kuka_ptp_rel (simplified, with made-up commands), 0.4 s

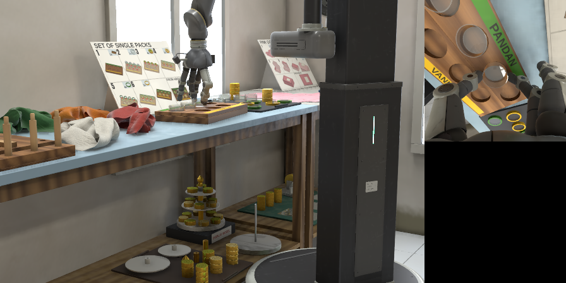R joints -56 39 -19 118 19 31 6, 422 293 65, 0 0 -100, 100 3 0, 49, tips 0 -38 176, 30 95 176, 0 35 178, -30 95 176. Torso joints 794. Base. Camera -1517 1248 277, 87 -45 -17, -46 -89 -1

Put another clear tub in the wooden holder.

PTP_REL {A1 0.38, A2 0.61, A3 0.41, A4 -0.15, A5 0.45, A6 -0.58, A7 -0.14}
GRIP(34.4)
SET_thumb({thumb_x 0.0, thumb_y -2.3, thumb_z 1.0})
SET_middle({middle_x 0.0, middle_y 2.9, middle_z 1.4})
